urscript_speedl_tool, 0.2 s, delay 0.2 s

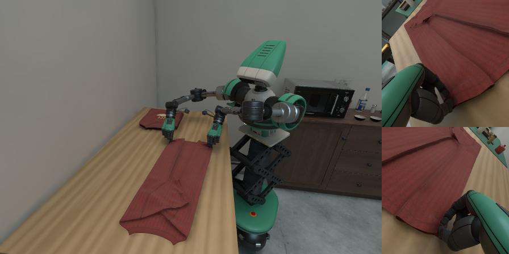R -96 618 1130, 0 100 0, -8 0 -100, 0, tips 16 39 122, 17 56 122, 7 44 68, -10 40 61, -21 40 54. L 148 617 1080, 0 100 -1, 42 1 91, 0, tips 16 -38 122, 16 -57 123, 6 -43 68, -10 -40 60, -21 -40 55. Base. Camera 1434, 2 42 91, 100 -4 0

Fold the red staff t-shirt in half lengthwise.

speedl(in_tool([0.000, 0.004, 0.006, 0.00, 0.00, 0.00]), a=5) # right
rq_move(255) # right
set_thumb([0.000, 0.006, -0.004]) # right
set_index([0.000, 0.000, 0.000]) # right
set_middle([0.000, 0.000, -0.013]) # right
set_ring([0.000, 0.004, -0.007]) # right
set_little([-0.002, 0.004, -0.005]) # right
speedl(in_tool([0.001, -0.006, 0.001, 0.00, 0.00, 0.00]), a=5) # left
rq_move(255) # left
set_thumb([-0.001, -0.013, -0.003]) # left
set_index([0.000, 0.000, 0.000]) # left
set_middle([0.000, 0.000, -0.009]) # left
set_ring([0.000, -0.005, -0.007]) # left
set_little([-0.002, -0.006, -0.009]) # left
set_base([0.000, 0.000, 0.00])
